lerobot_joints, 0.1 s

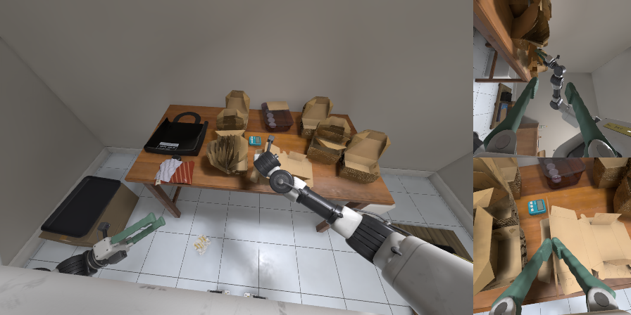R joints 55 12 -62 84 18 -71 -136, 680 -84 129, 70 -7 -71, -3 -100 6, 0. L joints -22 26 20 107 -52 43 -92, 300 298 207, 65 -76 9, -15 -1 99, 60. Torso joints 521. Head 6 52. Camera 160 7 767, 62 6 -78, 10 -100 0
{"right_j1.pos": 54.6, "right_j2.pos": 11.8, "right_j3.pos": -62.2, "right_j4.pos": 84.1, "right_j5.pos": 18.3, "right_j6.pos": -71.4, "right_j7.pos": -135.7, "right_grip.pos": 0, "left_j1.pos": -21.6, "left_j2.pos": 25.9, "left_j3.pos": 20.0, "left_j4.pos": 106.6, "left_j5.pos": -52.2, "left_j6.pos": 43.0, "left_j7.pos": -92.5, "left_grip.pos": 49, "t1.pos": 521.1, "pan.pos": 5.6, "tilt.pos": 51.7}

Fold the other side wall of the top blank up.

{"right_j1.pos": 55.7, "right_j2.pos": 9.2, "right_j3.pos": -66.9, "right_j4.pos": 74.8, "right_j5.pos": 19.1, "right_j6.pos": -66.8, "right_j7.pos": -133.8, "right_grip.pos": 0, "left_j1.pos": -21.6, "left_j2.pos": 25.9, "left_j3.pos": 20.0, "left_j4.pos": 106.6, "left_j5.pos": -52.2, "left_j6.pos": 43.0, "left_j7.pos": -92.5, "left_grip.pos": 49, "t1.pos": 521.1, "pan.pos": 5.6, "tilt.pos": 51.6}
